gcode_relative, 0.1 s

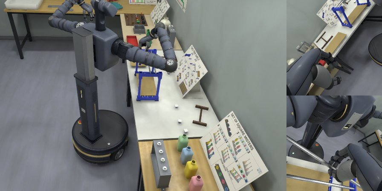R 254 -245 336, 1 -4 -100, -51 86 -4, 7, tips 15 34 124, 24 57 126, 6 56 126, -10 41 61, -21 40 55. L 329 470 339, 0 0 -100, -42 91 -1, 28, tips 15 -26 124, 23 -68 125, 7 -68 126, -10 -40 66, -21 -39 60. Base. Camera -1030 -1206 1222, 63 45 -63, 63 -77 8

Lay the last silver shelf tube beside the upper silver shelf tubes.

T1 G91 G1 X-0.3 Y0.6 Z-13.1 A0.5 B0.3 C3.6 S0.0
T2 G91 G1 X0.0 Y0.0 Z0.0 A0.0 B0.0 C0.0 S27.4
